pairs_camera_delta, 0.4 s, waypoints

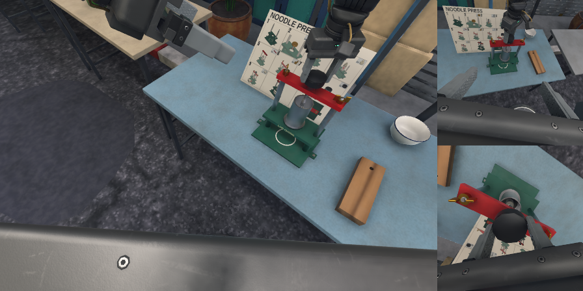R 263 -185 546, 0 51 86, -100 -1 0, 54. L -20 -162 282, 69 5 72, 45 75 -48, 110. Base. Camera 669, 0 -52 -85

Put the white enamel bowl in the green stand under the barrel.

R: position x=+0 y=-1 z=-3 rotation rx=-0.2 ry=+0.0 rz=+0.0 grip=+21 | L: position x=+0 y=+0 z=+0 | base forward=+0 left=+0 turn_left=+0.0
